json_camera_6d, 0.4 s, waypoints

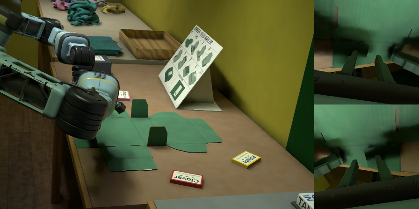R -223 80 1471, -24 64 73, 19 77 -61, 40. L -253 39 1570, 3 99 -10, 30 -10 -95, 40. Base. Camera 660, 12 -93 -36
{"right": {"position": [-0.223, 0.080, 1.471], "rotation": [0.950, 0.010, 0.311, 0.192, 0.768, -0.611], "gripper": 0.040}, "left": {"position": [-0.253, 0.039, 1.570], "rotation": [0.954, -0.003, 0.299, 0.297, -0.101, -0.950], "gripper": 0.040}, "base": [0.000, 0.000, 0.000]}

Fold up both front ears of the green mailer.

{"right": {"position": [-0.225, 0.086, 1.476], "rotation": [0.951, 0.011, 0.309, 0.190, 0.768, -0.612], "gripper": 0.040}, "left": {"position": [-0.253, 0.047, 1.571], "rotation": [0.954, -0.004, 0.299, 0.297, -0.102, -0.949], "gripper": 0.040}, "base": [0.000, 0.000, 0.000]}
